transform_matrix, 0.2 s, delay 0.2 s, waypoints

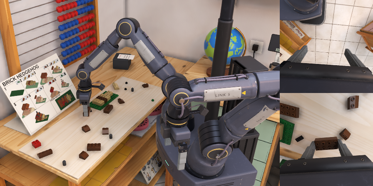R 446 -441 83, 0 0 -100, 25 97 0, 62. L 242 270 337, 0 0 -100, 0 100 0, 110. Base. Camera 565 1016 1021, -23 -83 -50, -97 26 1
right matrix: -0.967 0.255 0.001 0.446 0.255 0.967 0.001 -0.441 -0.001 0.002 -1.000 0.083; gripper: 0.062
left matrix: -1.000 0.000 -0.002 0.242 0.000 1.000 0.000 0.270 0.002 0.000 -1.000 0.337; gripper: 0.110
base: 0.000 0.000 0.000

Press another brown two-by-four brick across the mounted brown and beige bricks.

right matrix: -0.854 0.520 -0.003 0.394 0.520 0.854 -0.007 -0.549 -0.002 -0.007 -1.000 0.084; gripper: 0.053
left matrix: -1.000 0.000 -0.001 0.241 0.000 1.000 0.001 0.270 0.001 0.001 -1.000 0.337
